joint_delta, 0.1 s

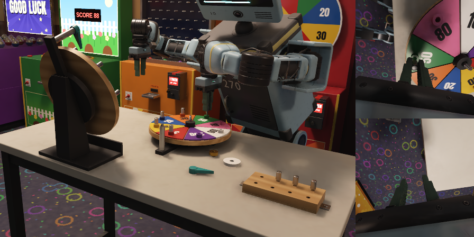R joints 146 99 -93 131 -77 110 -74, 302 -445 1005, 0 0 -100, 94 33 0, 34. L joints 122 10 -87 125 95 -91 34, 295 -13 934, 0 -1 -100, 99 14 0, 13. Torso joints 380. Base. Camera 1312 956 1304, -64 -71 -29, -75 66 3

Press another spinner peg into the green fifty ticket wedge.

R500500500500500500500500 L493499490501487503501487 B500500500
